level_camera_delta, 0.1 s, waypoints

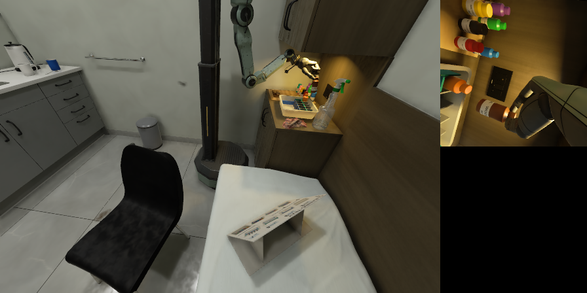R 706 318 1240, 30 42 -86, 94 1 33, 6, tips 20 38 149, 21 73 150, 8 54 76, -14 52 67. Base. Camera 1375, 2 62 78, 100 -3 0

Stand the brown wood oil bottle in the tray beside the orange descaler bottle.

R489542487513521510494t502515496i502485495m500500500r500499501 B500500501
